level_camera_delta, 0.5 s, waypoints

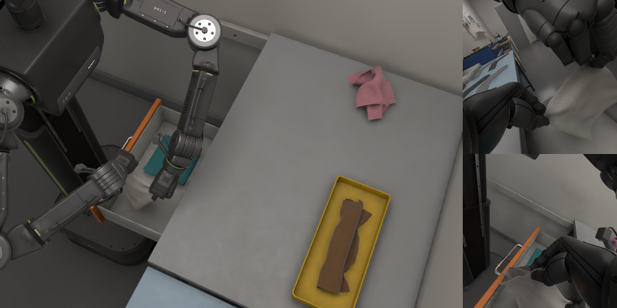R -325 1225 607, -27 96 12, 41 0 91, 0, tips 11 30 105, 20 41 105, 6 43 106, -9 36 47, -18 35 43. L -225 1285 562, -27 96 12, 41 0 91, 0, tips 12 -30 106, 19 -41 105, 6 -42 106, -8 -36 47, -18 -35 43. Base. Camera 2172, -1 88 47, 100 1 0

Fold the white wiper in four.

R500500500t503515495i499495498m499495497r500500500l500500500 L502500500t502485495i499506498m499507496r500500500l500501500 B500500500
